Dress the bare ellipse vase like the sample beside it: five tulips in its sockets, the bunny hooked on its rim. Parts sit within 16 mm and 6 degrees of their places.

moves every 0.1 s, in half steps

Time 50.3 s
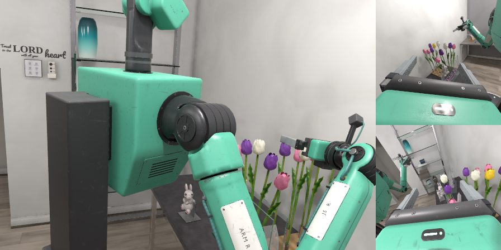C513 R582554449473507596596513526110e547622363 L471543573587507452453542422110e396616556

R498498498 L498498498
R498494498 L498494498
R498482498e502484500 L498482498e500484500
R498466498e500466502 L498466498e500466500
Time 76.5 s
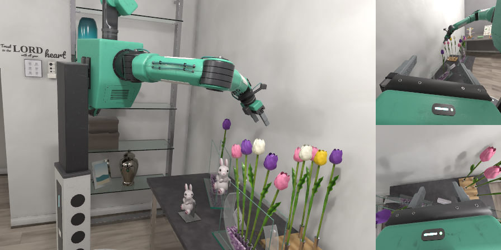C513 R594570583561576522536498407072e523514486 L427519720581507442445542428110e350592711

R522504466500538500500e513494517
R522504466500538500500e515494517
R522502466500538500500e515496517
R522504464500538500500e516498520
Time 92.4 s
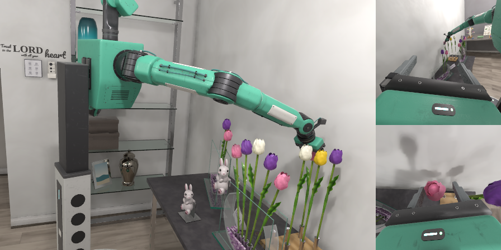C513 R646598547554577535553501415073e532525500 L427519720581508442445542428110e350592712

R496498499500502500500
R496498499
hold
hold
hold
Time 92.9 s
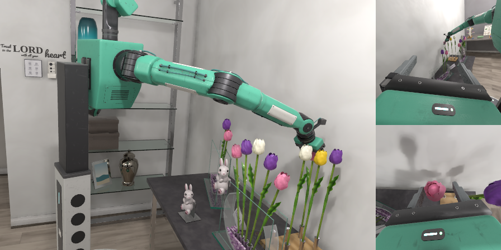C513 R646599547554577534553501415073e532525500 L427519720581508442445542428110e350592712

R496496499
R497494497
hold
R496496499
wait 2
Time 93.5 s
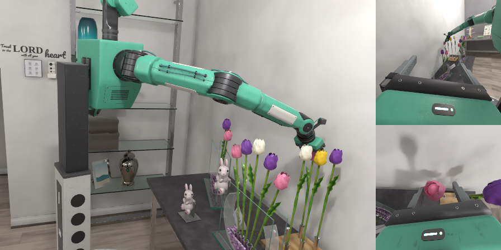C513 R646598547554577534553501415073e532525499 L427519720581508442445542428110e350592712

R498496500500500500466
hold
R496498501
R496498501
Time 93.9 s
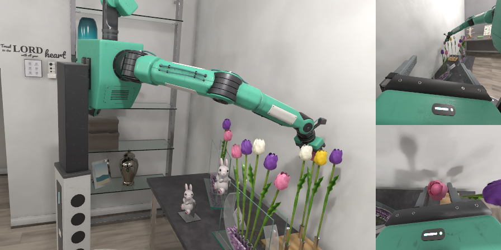C513 R646598547554577534553500415046e532525500 L427519720581508442445542428110e350592712

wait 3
R498498500500500500504
hold
hold
R496498501
hold
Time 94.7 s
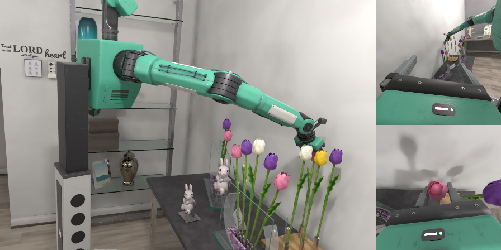C513 R646598547554577534553500415046e532525500 L427519720581508442445542428110e350592712

hold
hold
hold
R498472500
R498444500
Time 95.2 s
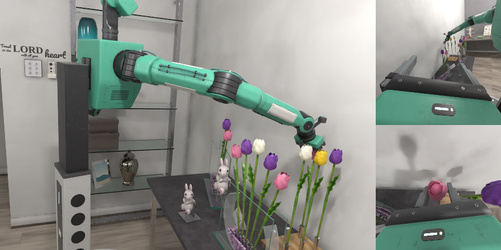C513 R646595547554577534553500415046e532524499 L427519720581508442445542428110e350592712

R498416500
R493400505
R483396521e490462481
R473400541498502498500e489464485
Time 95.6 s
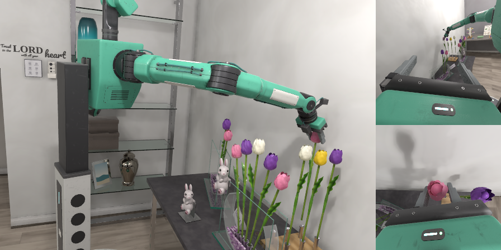C513 R644575549555576534553500415046e529517495 L427519720581508442445542428110e350593712

R462412562e490470488
R454428574498504500500
R448440581498504500500
R445446584496504499500
